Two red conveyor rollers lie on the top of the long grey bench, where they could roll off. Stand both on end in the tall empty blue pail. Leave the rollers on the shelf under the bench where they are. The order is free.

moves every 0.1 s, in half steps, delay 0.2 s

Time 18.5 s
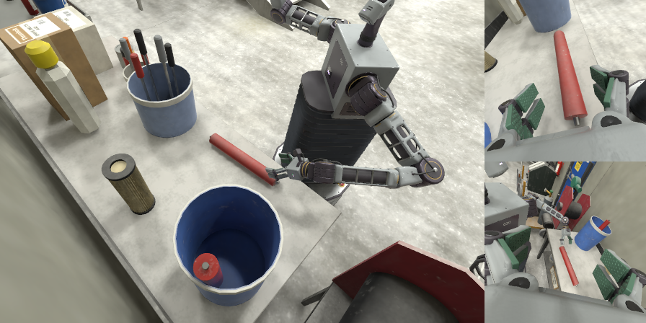C555 R551604535521542412408479468112e565666630 L545726404436557552563500577090e682697379

hold
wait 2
L500498500
L498500499
hold
hold
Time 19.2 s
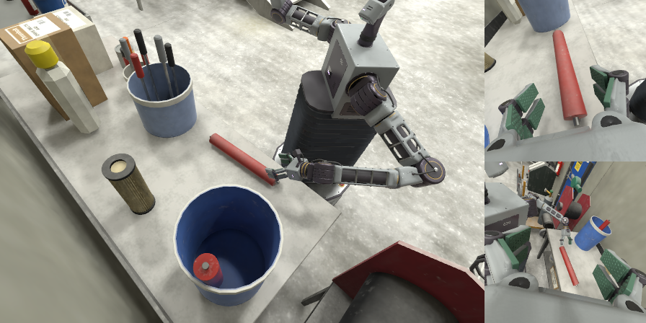C555 R551604535521542412408479468112e565666630 L545726404436557552563500577090e682697379

L489534510
L478570519e475500484
L474582521e469504482
L478572519e466492478
L484558514e465472473
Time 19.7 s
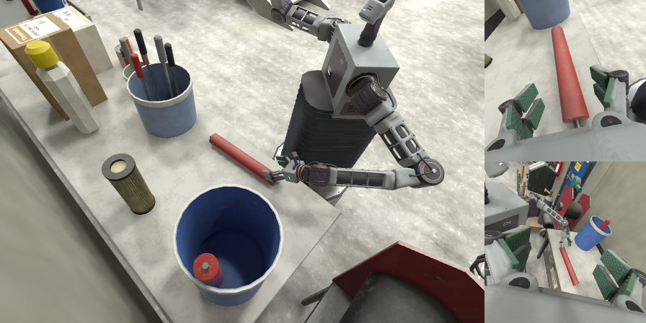C555 R551604536521542412408479468112e565666630 L541736406437557552564500577090e678697376

L490544512e468464472
L496522507
L501506503
L502498501
L502496501500500500460
